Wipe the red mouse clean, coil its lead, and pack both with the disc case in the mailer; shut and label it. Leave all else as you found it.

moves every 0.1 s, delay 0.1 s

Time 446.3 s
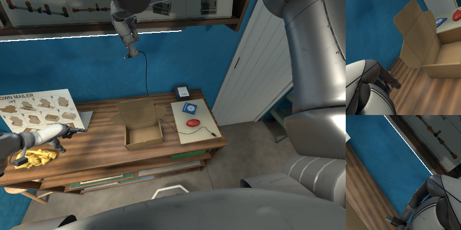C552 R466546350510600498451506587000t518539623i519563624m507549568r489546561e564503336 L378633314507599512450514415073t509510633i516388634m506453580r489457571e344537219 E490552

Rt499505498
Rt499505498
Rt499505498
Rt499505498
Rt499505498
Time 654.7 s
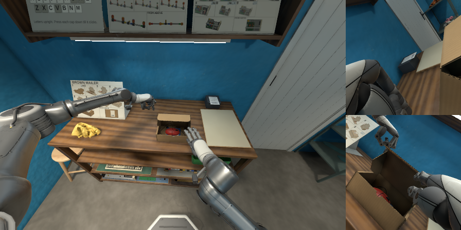C543 R523639329489591541476458588039t530604601i529655604m504665610r481656605e589646232 L466629402531594515415534460000t522453587i519449634m507453581r489457572e383571315 E501543

R473501502 L517501504500518500500
R474501501 L524504499500513500500
R474500501 L531507493
R474500501 L536510489
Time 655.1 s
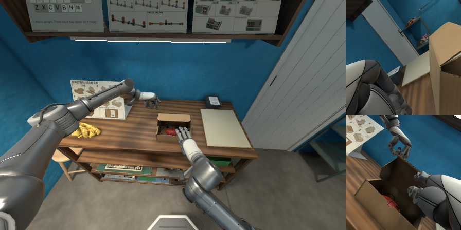C544 R511640330489591540476458588039t530604601i529655604m504665610r481656605e578648236 L474630404534594507408535482000t522453587i519449634m507453581r489457572e396577321 E501543

R474501501e484502515 L539512487e515505506
R481500501e494500516 L540512487e516504506
R492500500 L538512487e515506505
L529510486
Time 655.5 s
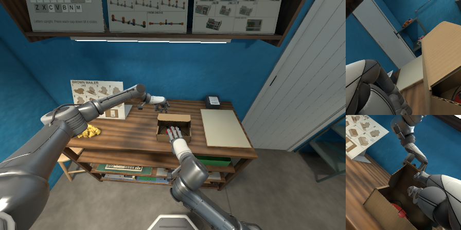C544 R501640331489591541476458588039t530604601i529655604m504665610r481656605e571649241 L490635399534594506408534483000t522453587i519449634m507453581r489457572e402579323 E501543

L513508485
L502506486500500500500
L499506487
L499505489
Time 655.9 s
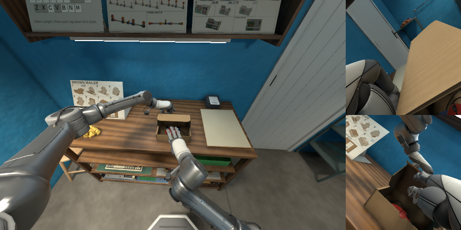C544 R500640331489591540476458588039t530604601i529655604m504665610r481656605e571649242 L497639394533594506408534483000t522453587i519449634m507453581r489457572e402581323 E501543

L500505492
L500504494
L500504494
L500503495
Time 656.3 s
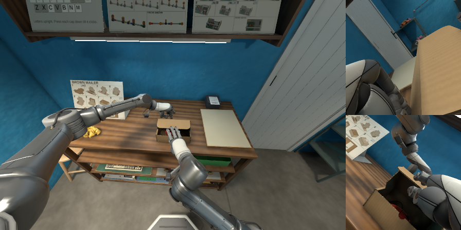C544 R500640331489591540476458588039t530604601i529655604m504665610r481656605e571649242 L496641391534594506408534483000t522453587i519449634m507453581r489457572e400582322 E501543

Li500499500
hold
L501500498
Li499497501
Li499497501
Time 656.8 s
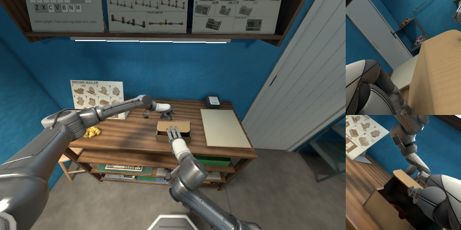C544 R500640331489591540476458588039t530604601i529655604m504665610r481656605e571649242 L496642390534594506408534483000t522453587i519449634m507453581r489457572e400582321 E501543

hold
R501500500
Li500499500
R502500500
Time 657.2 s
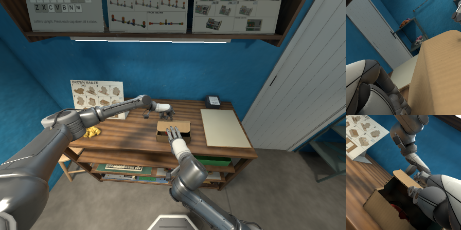C544 R501640331489591540476458588039t530604601i529655604m504665610r481656605e571649242 L496642390534594506408534483000t522453587i518447635m507453581r489457572e400582321 E501543

hold
hold
R496511503 L501500496i499497501
R493523508 L501501493
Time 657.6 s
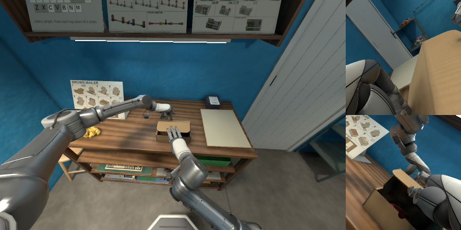C544 R501640332489591540476458588039t530604601i529655604m504665610r481656605e571649242 L496642390534594506408534483000t522453587i519449634m507453581r489457572e399582321 E501543

R494526510502500501500
R497525509504500501500 L501500497
R500525510506500502500m500499502
R501525511507500502500e506500493 Li500500499
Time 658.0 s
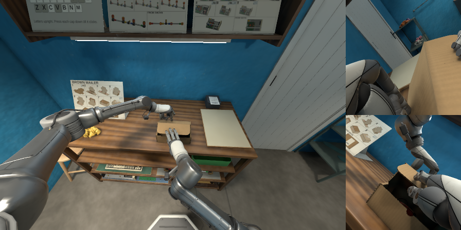C543 R498651336489590543476456586039t530604601i529655604m504666609r481657605e572650239 L497642388534594506408534483000t522453587i518447635m507453581r489457572e399582321 E501543

R501523514507500503500m500499502e503500495
R501521517507500503500e499500497 Li500501500
R501518520505500502500r500499501e496500504 Li499498501
R501514521503500501500m499498503e496500510
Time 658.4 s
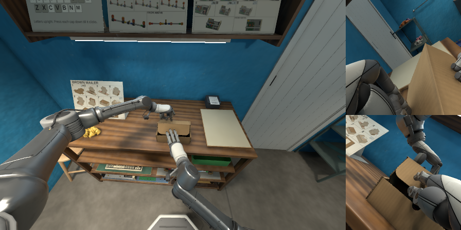C543 R498660342486584553478445581040t530605601i529655604m506667609r481657604e573650236 L497642388534594506408534483000t522453587i519449634m507453581r489457572e399582321 E501543

R501508515e497500510 Li500501500
Rr499499502e499500507 Li500502499
Rm498495505
Rm497494506
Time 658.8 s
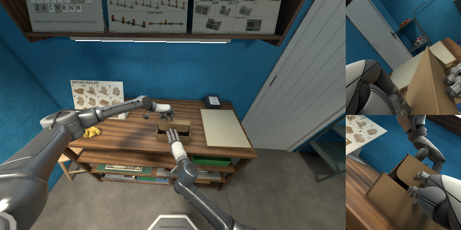C543 R499664348485581556478442578040t530605601i529655604m506668608r481656605e571650237 L497642389534594506408534483000t522453587i518446635m507453581r489457572e399582321 E501543

Rm497495505 L500501498500501500500i500501500
R501502500m496498502r500501499e504499507 L501502497i499500500
R500504499e507498509 L501502497500502500500i500501500
R500504498r500501498e507498509 L502502497500503501500i501506498
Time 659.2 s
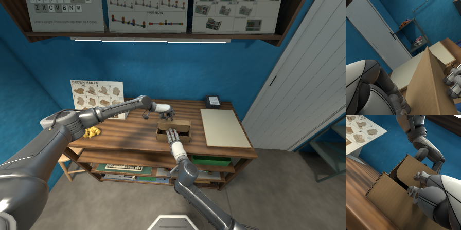C543 R499664348485581556478442578039t530605601i529655604m506665611r481656606e572650238 L497642388534594506408535484000t522453587i518445636m507453581r489457572e399583321 E501543

R501504499r500501498e507498508 L502502497
R501504499m496498502e504499506 L502503496i501506498
R500503499r500501498e501500504 L501504496500501500500
R500503499m496499501r500502497e500500502 L500504496i501505498
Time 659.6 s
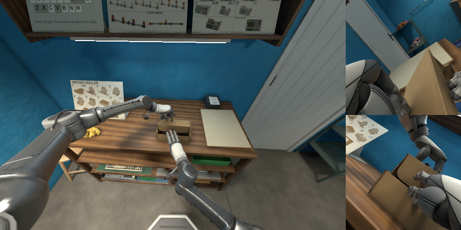C543 R498666347485581556478442578039t530605601i529655604m506665611r481655607e574649239 L497643388534594506407534486000t522453587i518447635m507453581r489457572e399583321 E501543

R501503499e499500502 L500504496i501505498
R501502499r500503496e499500502 L500504496i501506498
R501501499e499500502 L500504495i501505498
R501500500m496501499e499500502 L500505495
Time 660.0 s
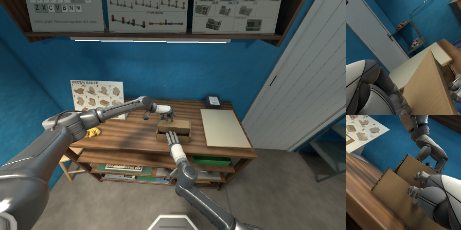C543 R498667346485582556478442579038t530605601i529655604m505664612r481654609e574649239 L497643387534594506407535487000t522453587i518447635m507453581r489457572e399584321 E501543

R501500500e499500502 Li501506498
Rm496502498e499500502
Rm496503497r500503496
Rm496503496
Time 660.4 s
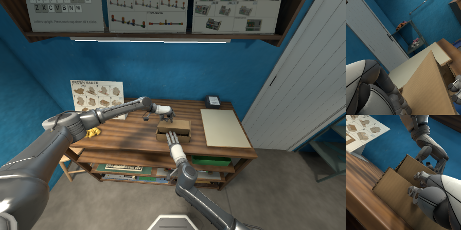C543 R498668346485582555477443579038t530605601i529655604m505663613r481654609e574649238 L497644387534594506407535487000t522453587i519449634m507453581r489457572e399584321 E501543

R501498501500501501500m496502497
Li501505498
Rm496504495
R501498499 L500504497i501504498
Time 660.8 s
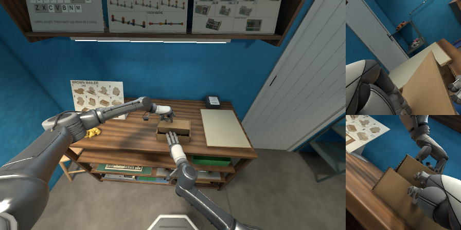C543 R498668346485582556478442579038t530605601i529655604m505663613r481653609e574649238 L497644387534594506407535487000t522453587i519449634m507453581r489457572e399584320 E501543

R500499496m496505494 L500505496i500503499
R500499493 L499506495
R499498491 L499507495
R500496489m498504495 L500508495
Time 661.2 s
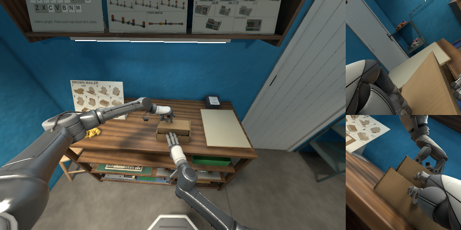C543 R498669344485582555478443579039t530605601i529655604m503665611r481653609e574649236 L497645387534594506407535487000t522453587i519448634m507453581r489457572e399584320 E501543

R504492481m498504495e507499489 L500508495
R511488474m500502498 L500507496
R526481478m502498502 L500505497
R540476488m503497504 L500505497
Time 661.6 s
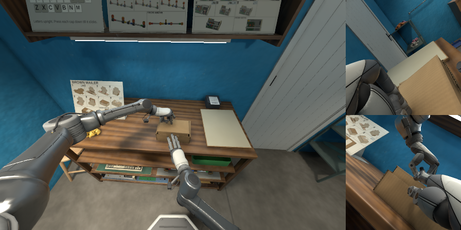C544 R501665336485582555479443579041t530605601i529655604m502669606r482653609e577649230 L497647385534594505407534487000t522453587i519450634m507453581r489457572e399586320 E501543

R547474494e544487497 L500506497i500502499
R549474496e548483499 L500506498i500501499
R550473496e547480498 L500506498
R549473495e546477496 L500505498
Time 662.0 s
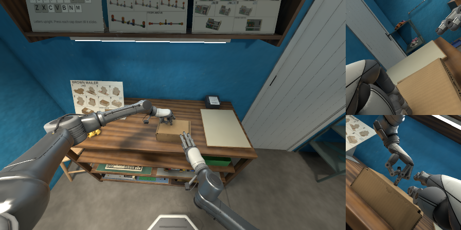C544 R521654333484582555479443579039t530605601i529655604m504666610r482653609e594643226 L497649385534594505407534487000t522453587i519451634m507453581r489457572e399587319 E501543

R549473495e546473495 L499505498i500501499
R546475496 L499504498i500500499
R528485497 L499504498
R509494499 L499505498i499496501
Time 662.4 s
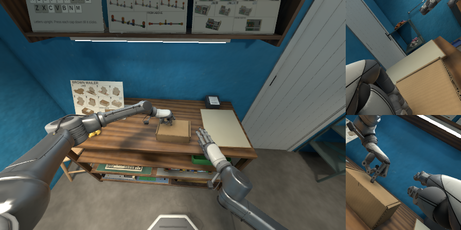C543 R541643331484582555479443579039t530605601i529655604m504666610r482653609e614632223 L496650385534594505407534487000t522453587i519451633m507453581r489457572e399588319 E501543

hold
Li499495501
Li499497501
Li499496501
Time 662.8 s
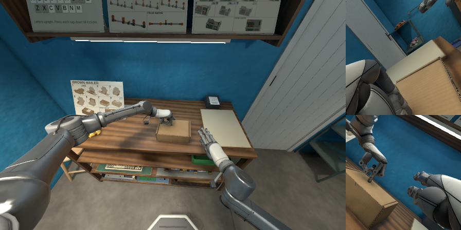C543 R541643331485582555479443579039t530605601i529655604m504666610r482653609e616630223 L497650385534594505407535487000t522453587i519450634m507453581r489457572e400588320 E501543

Li499495501
Li499493502
L500501498e502497503
L500493499i499492502
L501480499i499492502
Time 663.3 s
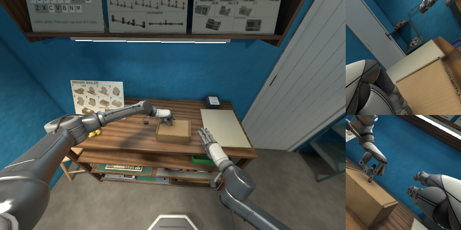C543 R541643331485582555479443579039t530605601i529655604m504666610r482653609e616630223 L496650385534594505407534487000t522453587i519448634m507453581r489457572e399587320 E501543

L500464499500500500500i499496501
L493461496i499500500
L481469493i500501500
L467481490i500501500e474486489
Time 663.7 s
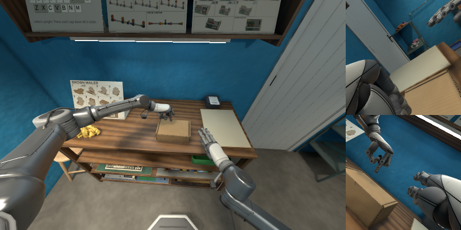C543 R541643331485582555479443579039t530605601i529655604m504666610r482653609e616630223 L494637384533594505407534487000t522453587i518448635m507453581r489457572e395580320 E501543

L456490488
L450495486
L448496485
L448496485e470495475
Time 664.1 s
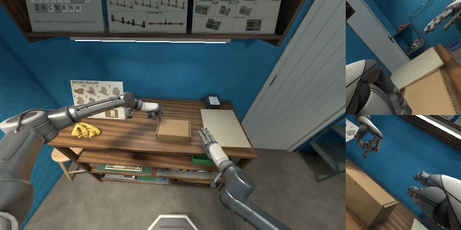C544 R541643331485582555479443579039t530605601i529655604m504666610r482653609e616630222 L476632380534594506407534487000t522453587i519449634m507453581r489457572e382575312 E501543

L448497485
L448497485
L448496485
L449496485e479494475
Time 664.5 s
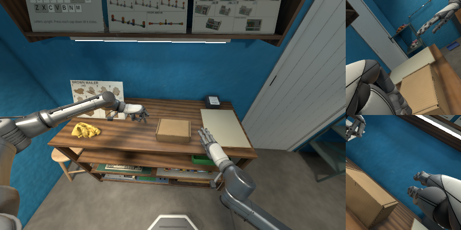C543 R541643331485582555479443579039t530605601i529655604m504666610r482653609e616630223 L454631374534594506407534487000t522453587i519449634m507453581r489457572e368573301 E501543

L449496485e481492476
L448496485e483493477
L448497485e484492477
L460497488
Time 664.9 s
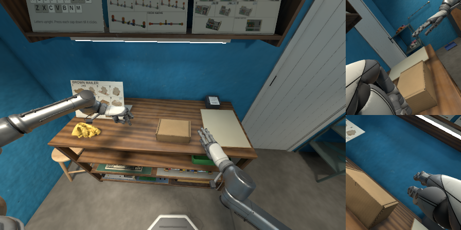C543 R541643331485582555479443579039t530605601i529655604m504666610r482653609e616630223 L432629368534594506407534487000t522453587i519449634m507453581r489457572e359570289 E501543

L480498494
hold
hold
hold
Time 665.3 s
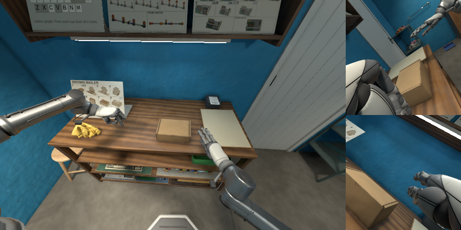C543 R541643331485582555479443579039t530605601i529655604m504666610r482653609e617630223 L424629366534594505407534487000t522453587i519449634m507453581r489457572e356568284 E501543

hold
hold
L500500500
hold
hold
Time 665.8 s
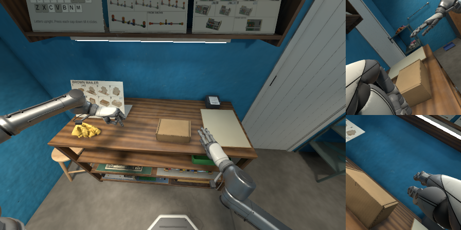C543 R541643331485582555479443579039t530605601i529655604m504666610r482653609e617630223 L424629366534594505407534487000t522453587i519449634m507453581r489457572e356568284 E501543

hold
hold
B503500500
L501499499 B513500500
B527499500
